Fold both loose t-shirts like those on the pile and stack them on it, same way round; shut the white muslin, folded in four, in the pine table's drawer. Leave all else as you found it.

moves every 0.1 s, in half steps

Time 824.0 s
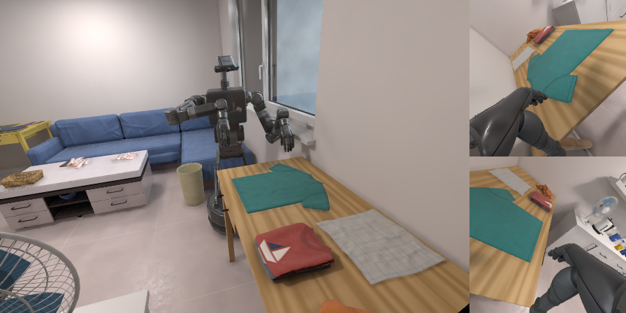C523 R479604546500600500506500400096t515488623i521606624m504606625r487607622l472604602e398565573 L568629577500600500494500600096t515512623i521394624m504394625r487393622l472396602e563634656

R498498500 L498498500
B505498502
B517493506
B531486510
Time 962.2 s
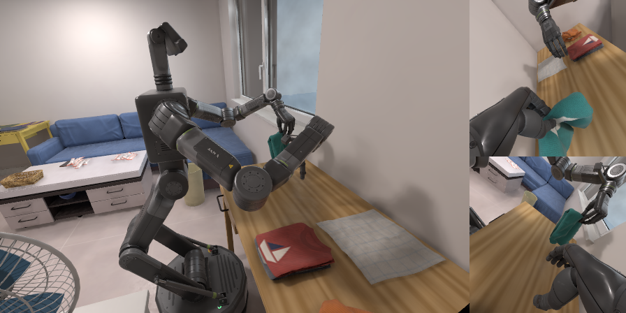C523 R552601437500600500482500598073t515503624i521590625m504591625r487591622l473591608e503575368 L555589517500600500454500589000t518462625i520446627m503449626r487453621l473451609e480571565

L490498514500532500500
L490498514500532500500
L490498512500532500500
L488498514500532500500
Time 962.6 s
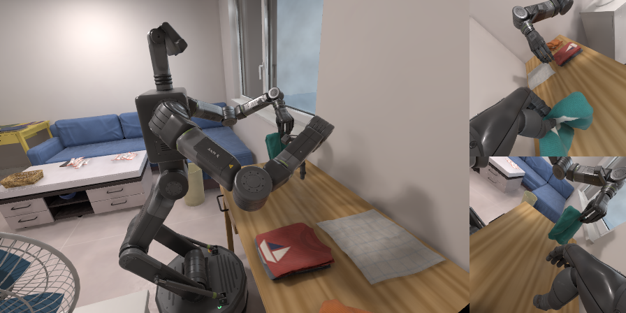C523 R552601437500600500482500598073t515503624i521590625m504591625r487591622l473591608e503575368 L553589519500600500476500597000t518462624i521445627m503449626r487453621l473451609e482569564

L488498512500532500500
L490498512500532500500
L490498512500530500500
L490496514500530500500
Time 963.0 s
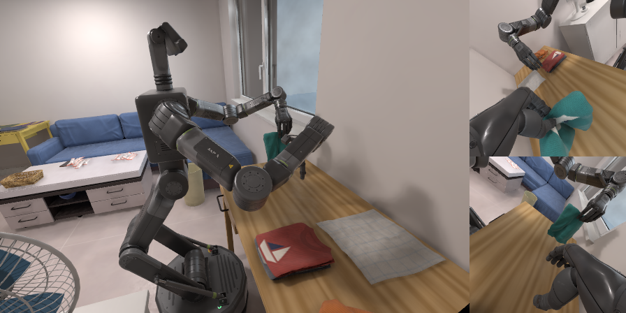C523 R552601437500600500482500598073t515503624i521590625m504591625r487591622l473591608e503575368 L551590522500600500498500600000t518461624i521445627m503449626r487453621l473451609e484566563

L490496514500528500500
L492498511500528500500
L492498511502526500500
L491496509502526500500e511480494
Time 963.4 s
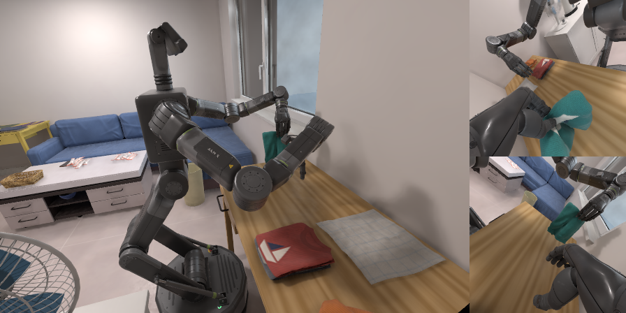C523 R552601437500600500482500598073t515503624i521590625m504591625r487591622l473591608e503575368 L550589524500600500517500598000t518461624i521445627m503450626r487453621l473451609e486564561

L491498509500524500500t501469485e508476501
L492498511500524500500e509470503
L492498511500522500500e506472501
L491496509500520500500e506474501
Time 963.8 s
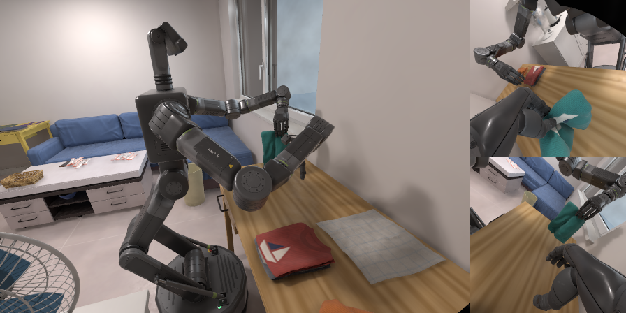C523 R552601437500600500482500598073t515503624i521590625m504591625r487591622l473591608e503575368 L549589526500600500534500594000t519461624i521445627m503450626r487453621l473451609e488558562

L491498508500520500500e508478499
L493498507500520500500e506480497
L493498507500518500500e507484495
L493496507500514500500e507488495
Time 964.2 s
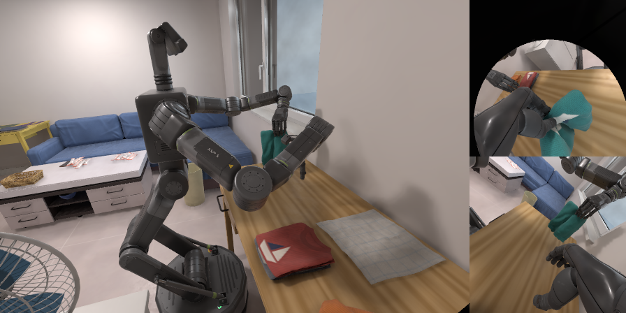C523 R552601437500600500482500598073t515503624i521590625m504591625r487591622l473591608e503575368 L548589528500600500546500589000t519461624i521445627m503450626r487453621l473451609e489555561

L495498505500508500500e504492497
hold
hold
hold
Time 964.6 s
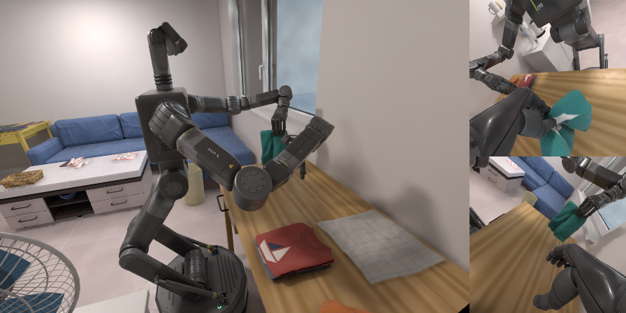C523 R552601437500600500482500598073t515503624i521590625m504591625r487591622l473591608e503575368 L547590528500600500549500587000t519461624i521445627m503450626r487453621l473451609e489554561

hold
hold
hold
B501498491
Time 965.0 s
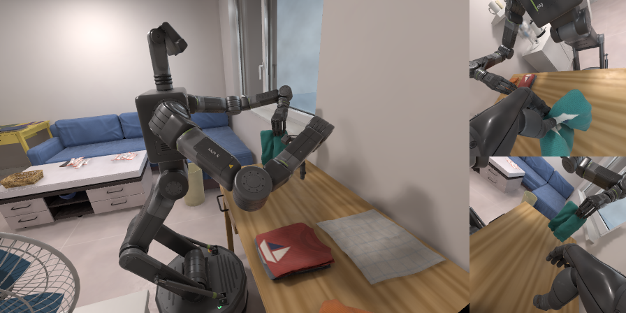C523 R552601437500600500482500598073t515503624i521590625m504591625r487591622l473591608e503575368 L548590528500600500549500587000t519461624i521445627m503450626r487453621l473451609e489554561

B503494476
B504490458
B505486446
L499496492 B506484438
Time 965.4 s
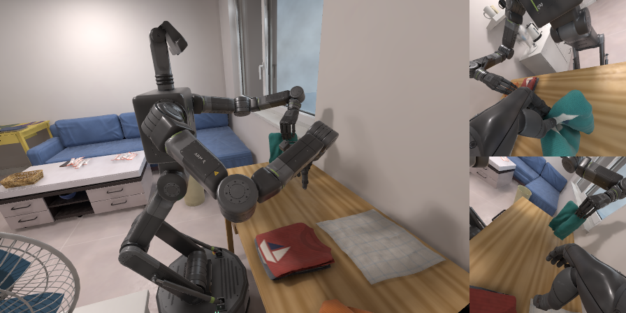C523 R550601417500600500495500600073t515503624i521590625m504591625r487591622l473591608e494575357 L558590507500600500561500580000t519461624i521445627m503450626r487453621l473451609e502554550

B507484438
B506486443
B505489453
B503493470
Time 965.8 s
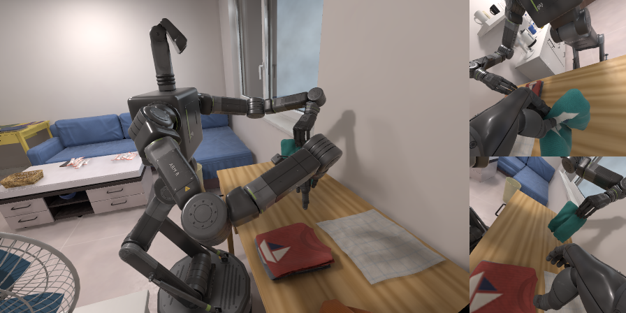C523 R544601392500600501511499599073t515503624i521590625m504591625r487591622l473591608e478575341 L566589480500600500573500569000t519461624i521445627m503450626r487453621l473451609e520554531

B501497487
hold
B500500499
B500499497
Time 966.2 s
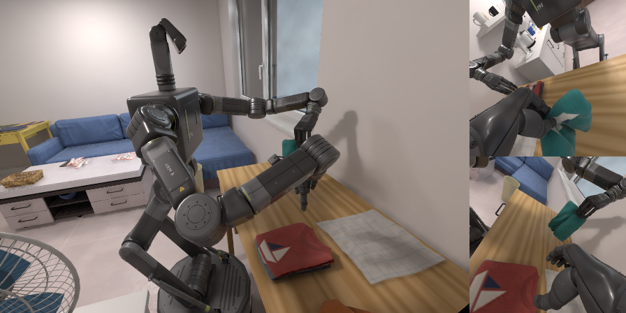C523 R543601391500600500513500599073t515503624i521590625m504591625r487591622l473591608e476575339 L567589479500600500573500568000t519461624i521445627m503450626r487453621l473451609e522554528

B501498494
B501498492
B501498491
B501497490
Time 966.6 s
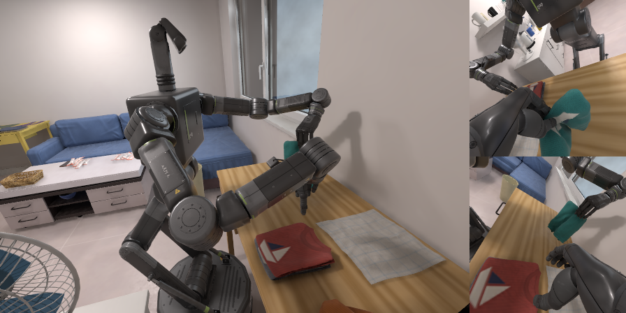C523 R542601387500600500515500599073t515503624i521590625m504591625r487591622l473591608e473575338 L568589474500600500575500566000t519461624i521445627m503450626r487453621l473451609e524554525

B501497488
B501497487
B502497486
B502496485
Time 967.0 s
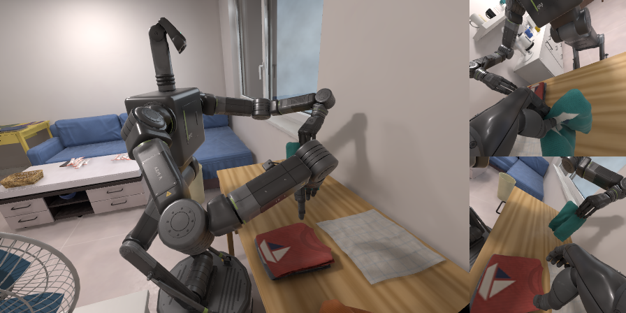C523 R540601381500600500519500598073t515503624i521590625m504591625r487591622l473591608e469575335 L569589467500600500578500563000t519461624i521445627m503450626r487453621l473451609e527554520

B502496485
B502496484
B502496483
B502496482
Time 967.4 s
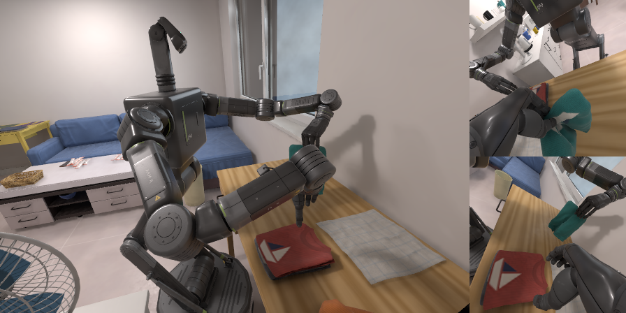C523 R537601374500600500524500597073t515503624i521590625m504591625r487591622l473591608e464575331 L570589458500600500581500559000t519461624i521445627m503450626r487453621l473451609e531554514

B502496483
B502496483
B501496483
B501496483
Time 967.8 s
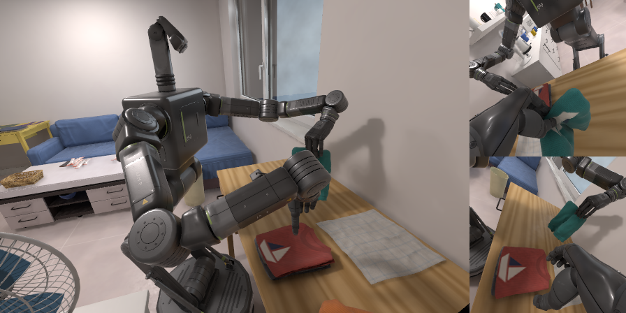C523 R533601367500600500529500596073t515503624i521590625m504591625r487591622l473591608e458575328 L571590449500600500584500554000t519461624i521445627m503450625r487453621l473451609e534554507

B502495483
B502496484
B502496485
B502497486
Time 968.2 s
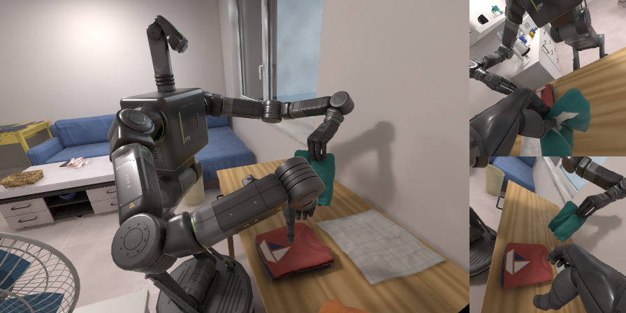C523 R529601360500600500534500594073t515503624i521590625m504591625r487591622l473591608e452575325 L571589441500600500586500550000t519461624i521445627m503450625r487453621l473451609e537554500

B501497487
B501497489
B501497490
B501498491
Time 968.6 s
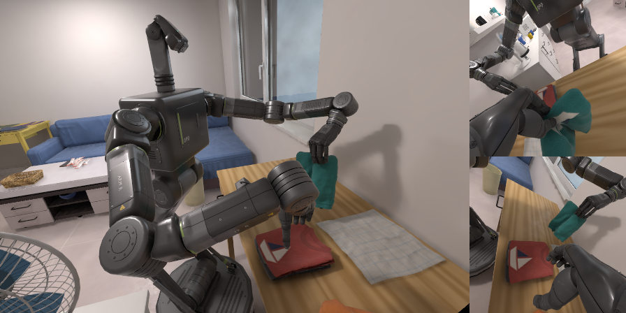C523 R526601356500600500537500593073t515503624i521590625m504591625r487591622l473591608e448575323 L570589435500600500588500547000t519461624i521445627m503450625r487453621l473451609e539554495

B501498493
B501499495
B500499496
hold
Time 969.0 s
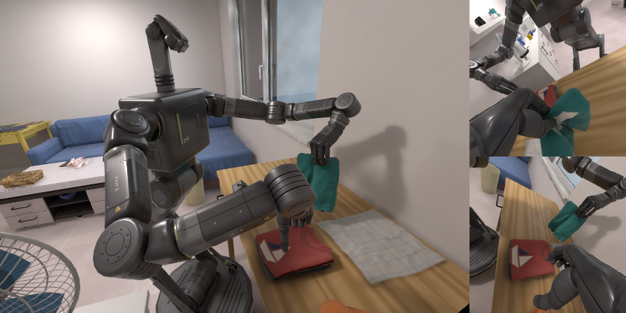C523 R525601354500600500538500592073t515503624i521590625m504591625r487591622l473591608e446575322 L571590432500600500589500546000t519461624i521445627m503450625r487453621l473451609e540554492

B500500499
hold
B500500499
B500499498
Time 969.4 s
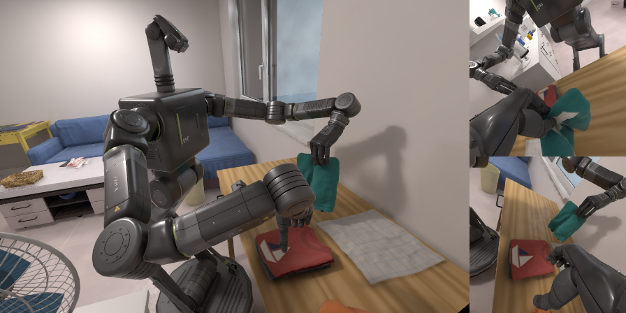C523 R525601354500600500539500592073t515503624i521590625m504591625r487591622l473591608e446575322 L570590432500600500589500546000t519461624i521445627m503450625r487453621l473451609e540554492

B501499497
B501499497
B500499497
B500499496
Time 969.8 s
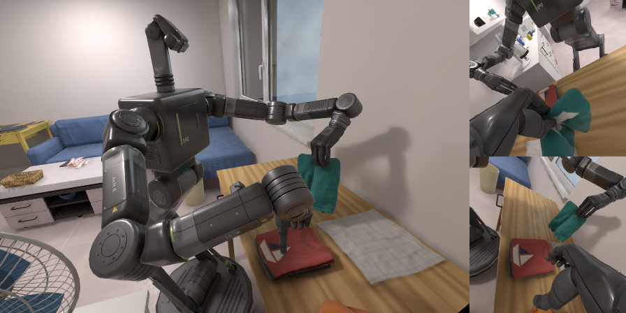C523 R524601352500600500540500592073t515503624i521590625m504591625r487591622l473591608e445575322 L570590430500600500589500545000t519461624i521445627m503450625r487453621l473451609e541554490

B501499496
B501499495
B500499495
B500499494
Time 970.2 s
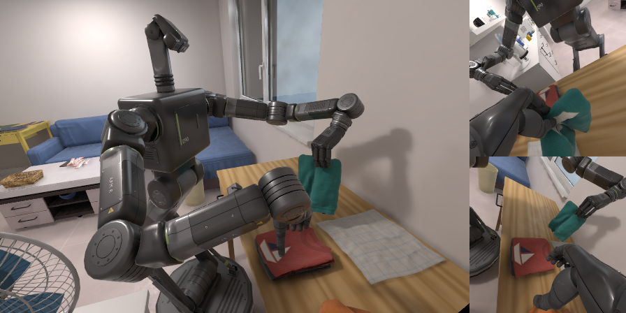C523 R523601350500600500541500591073t515503624i521590625m504591625r487591622l473591608e443575321 L570590428500600500590500544000t519461624i521445627m503450625r487453621l473451609e541554489

B501498494
B501498493
B501498493
B501499492
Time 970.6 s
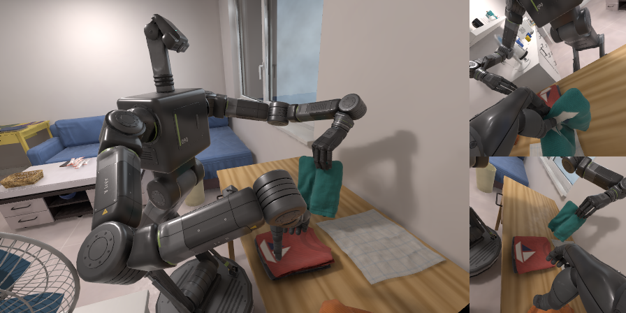C523 R520601348500600500543500590073t515503624i521590625m504591625r487591622l473591608e440575320 L570589424500600500591500542000t519461624i521445627m503450625r487453621l473451609e542554485

B501498492
B501498492
B501498492
B501498491
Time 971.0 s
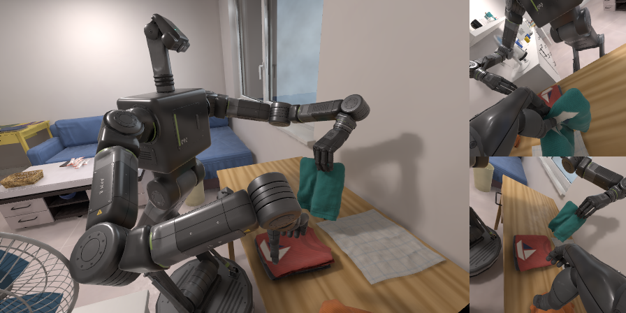C523 R519601345500600500545500589073t515503624i521590625m504591625r487591622l473591608e438575319 L570590420500600500592500539000t519461624i521445627m503450625r487453621l473451609e543554482

B501498491
B501498491
B500498491
B499501507
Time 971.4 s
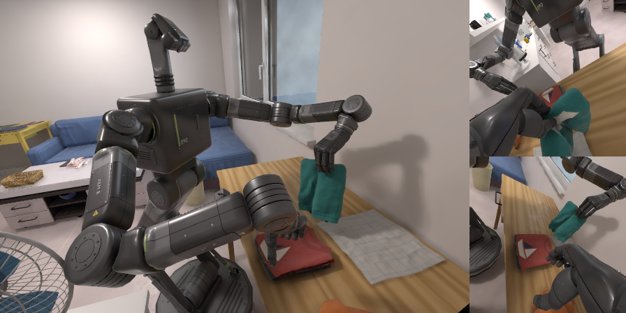C523 R517601344500600500546500589073t515503624i521590625m504591625r487591622l473591608e436575319 L569590418500600500592500538000t519461624i521445627m503450625r487453621l473451609e544554480

B497503517
B497503516
hold
R500498502
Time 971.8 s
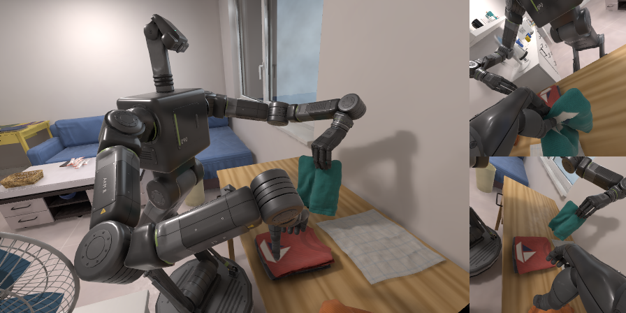C523 R520601348500600500543500590073t515503624i521590625m504591625r487591622l473591608e440575320 L569589424500600500591500542000t519461624i521445627m503450625r487453621l473451609e542554485

hold
hold
hold
hold
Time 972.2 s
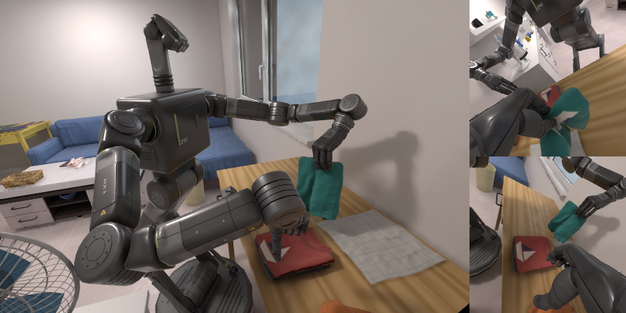C523 R520601347500600500543500590073t515503624i521590625m504591625r487591622l473591608e440575320 L570589423500600500591500541000t519461624i521445627m503450625r487453621l473451609e542554485

hold
hold
hold
hold
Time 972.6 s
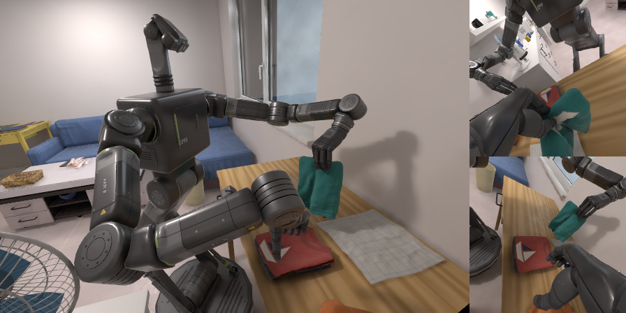C523 R520601347500600500543500590073t515503624i521590625m504591625r487591622l473591608e440575320 L570589424500600500591500542000t519461624i521445627m503450625r487453621l473451609e542554485

hold
hold
hold
hold
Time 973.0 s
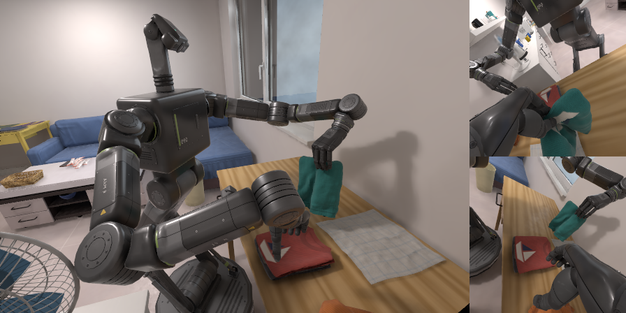C523 R520601347500600500543500590073t515503624i521590625m504591625r487591622l473591608e440575320 L570589424500600500591500542000t519461624i521445627m503450625r487453621l473451609e542554485

hold
hold
hold
hold
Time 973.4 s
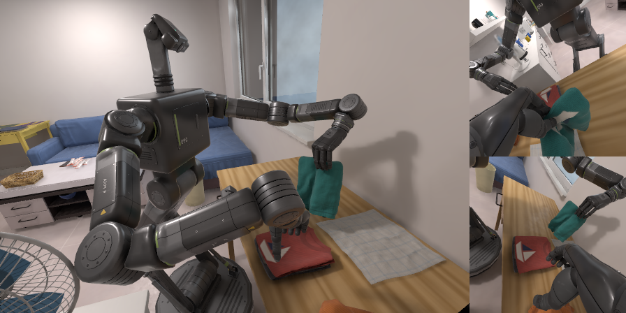C523 R520601347500600500543500590073t515503624i521590625m504591625r487591622l473591608e440575320 L570589424500600500591500542000t519461624i521445627m503450625r487453621l473451609e542554485

hold
hold
hold
hold
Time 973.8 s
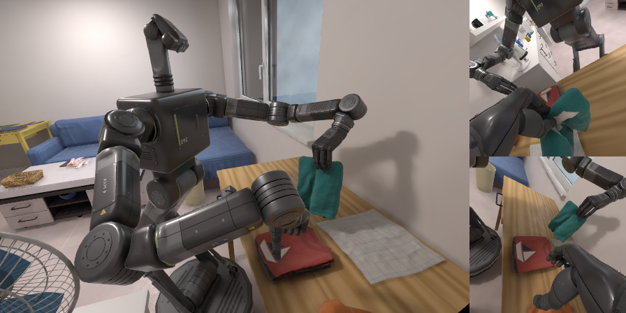C523 R520601347500600500543500590073t515503624i521590625m504591625r487591622l473591608e440575320 L570589424500600500591500542000t519461624i521445627m503450625r487453621l473451609e542554485

hold
hold
hold
hold
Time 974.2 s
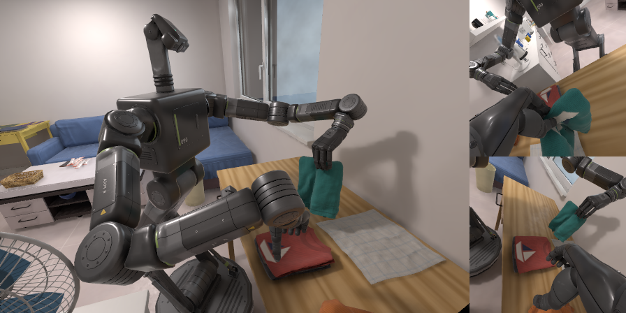C523 R520601347500600500543500590073t515503624i521590625m504591625r487591622l473591608e440575320 L570589424500600500591500542000t519461624i521445627m503450625r487453621l473451609e542554485

hold
hold
hold
hold
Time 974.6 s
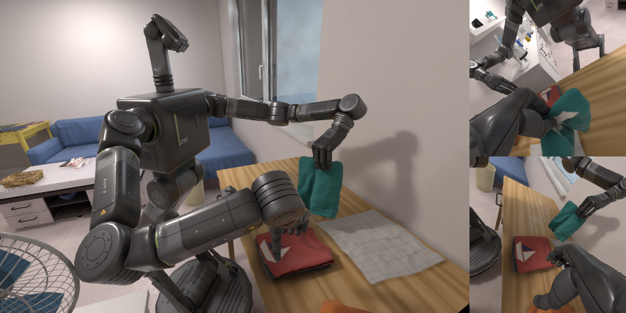C523 R520601347500600500543500590073t515503624i521590625m504591625r487591622l473591608e440575320 L570589424500600500591500542000t519461624i521445627m503450625r487453621l473451609e542554485

hold
hold
hold
hold
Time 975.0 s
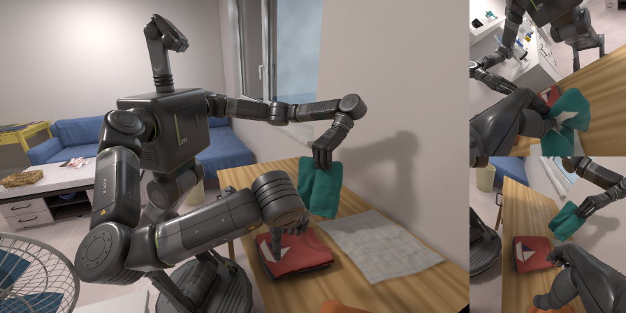C523 R520601347500600500543500590073t515503624i521590625m504591625r487591622l473591608e440575320 L570589424500600500591500542000t519461624i521445627m503450625r487453621l473451609e542554485

hold
hold
hold
hold
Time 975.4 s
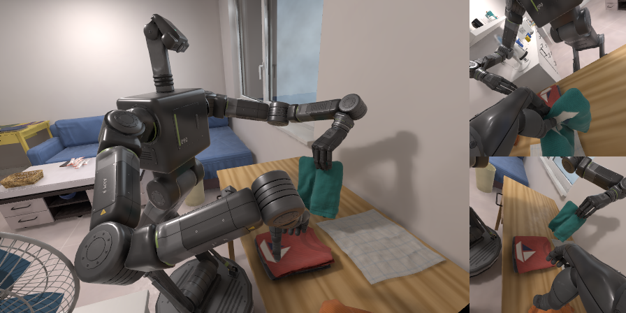C523 R520601347500600500543500590073t515503624i521590625m504591625r487591622l473591608e440575320 L570589424500600500591500542000t519461624i521445627m503450625r487453621l473451609e542554485

hold
hold
hold
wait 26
L497498492501502496500
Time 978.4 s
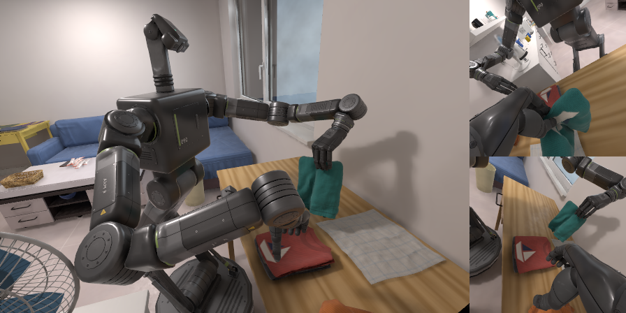C523 R520601347500600500543500590073t515503624i521590625m504591625r487591622l473591608e440575320 L570589424500600500591500542000t519461624i521445627m503450625r487453621l473451609e542554485

L493500481503504493500
L491500469505506491500
L490500465504506489500
L490502461504506485500
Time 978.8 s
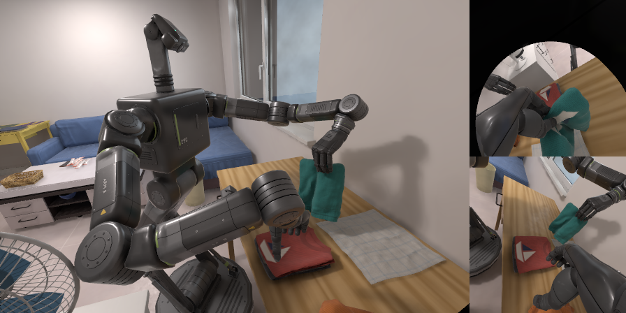C523 R520601347500600500543500590073t515503624i521590625m504591625r487591622l473591608e440575320 L569590418506600503592494538000t519461624i521445627m503450625r487453621l473451609e542553480

L489502459506506485500
L489502455506508485500
L488502453506508485500e493480459
L488502453505508483500e494474462
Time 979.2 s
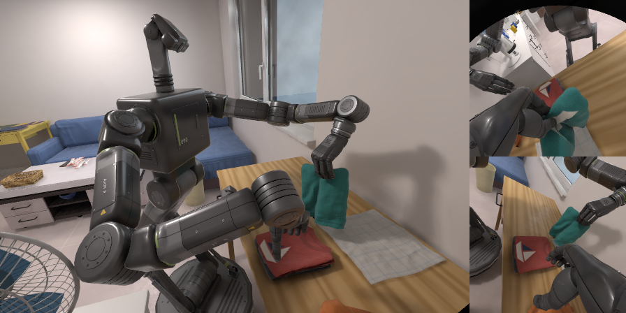C523 R520601347500600500543500590073t515503624i521590625m504591625r487591622l473591608e440575320 L567591409516598506593483533000t519461624i521445627m503450625r487453621l473451609e541550472

L489502455503508483500e494476461
L489502457504508485500
L489502459504508485500
L490502463504508485500
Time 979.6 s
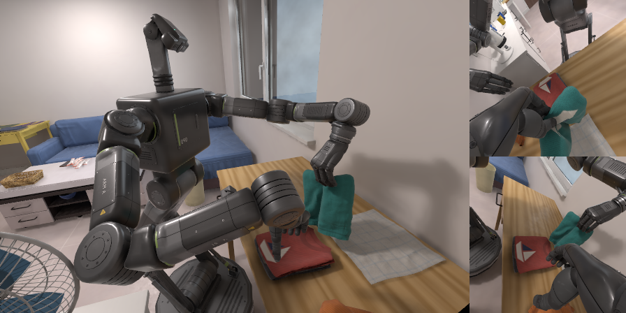C523 R520601347500600500543500590073t515503624i521590625m504591625r487591622l473591608e440575320 L566592399527596508592471527000t519461624i521445627m503450625r487453621l473451609e539547464

L490502465502506488500
L491502471502506489500
L492500477502504489500
L494498487
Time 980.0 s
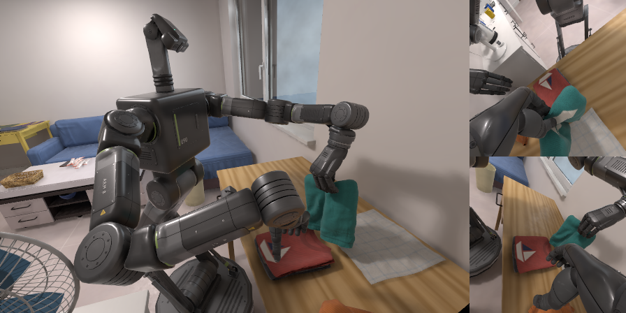C523 R520601347500600500543500590073t515503624i521590625m504591625r487591622l473591608e440575320 L564593393535593509590463523000t519461624i521445627m503450625r487453621l473451609e536546458

hold
hold
hold
L498498502
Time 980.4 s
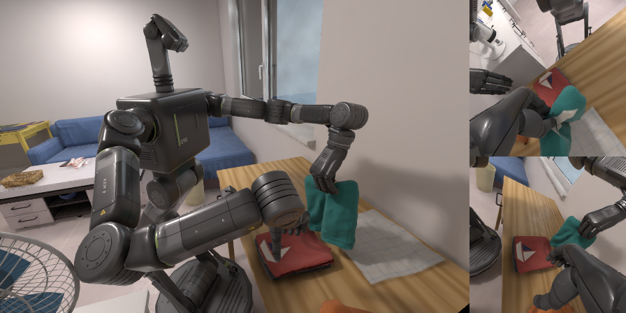C523 R520601347500600500543500590073t515503624i521590625m504591625r487591622l473591608e440575320 L564593392536593509590462523000t519461624i521445627m503450625r487453621l473451609e536545457

hold
hold
hold
hold
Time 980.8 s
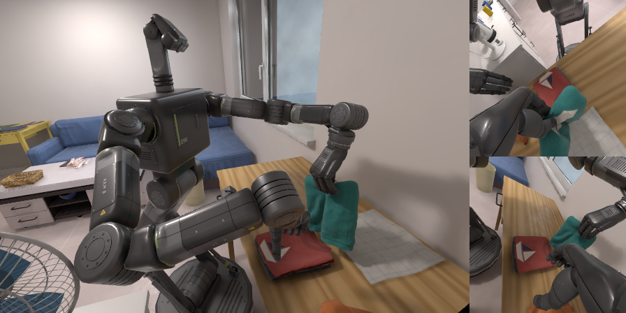C523 R520601347500600500543500590073t515503624i521590625m504591625r487591622l473591608e440575320 L564593392536593509590463523000t519461624i521445627m503450625r487453621l473451609e536545457

hold
hold
hold
hold
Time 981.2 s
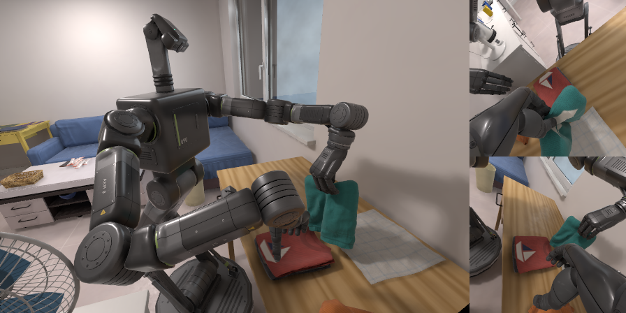C523 R520601347500600500543500590073t515503624i521590625m504591625r487591622l473591608e440575320 L564593392536593509590463523000t519461624i521445627m503450625r487453621l473451609e536545457

hold
hold
hold
hold
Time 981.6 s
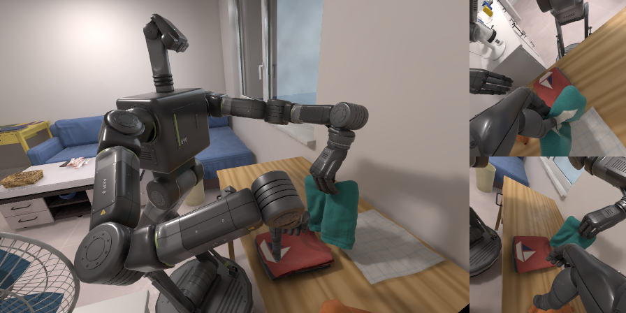C523 R520601347500600500543500590073t515503624i521590625m504591625r487591622l473591608e440575320 L564593392536593509590463523000t519461624i521445627m503450625r487453621l473451609e536545457

hold
hold
hold
hold
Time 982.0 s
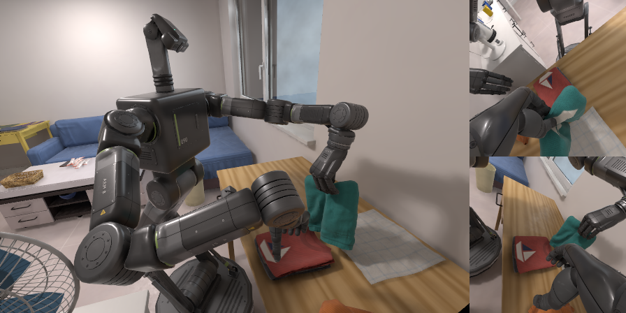C523 R520601347500600500543500590073t515503624i521590625m504591625r487591622l473591608e440575320 L564593392536593509590463523000t519461624i521445627m503450625r487453621l473451609e536545457

hold
hold
hold
hold
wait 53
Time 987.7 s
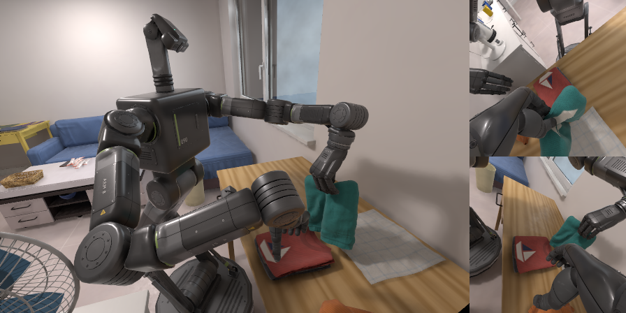C523 R520601347500600500543500590073t515503624i521590625m504591625r487591622l473591608e440575320 L564593392536593509590463523000t519461624i521445627m503450625r487453621l473451609e536545457

L492504501
L484510499498502502500
L477516498499502504500
L475518498499500504500
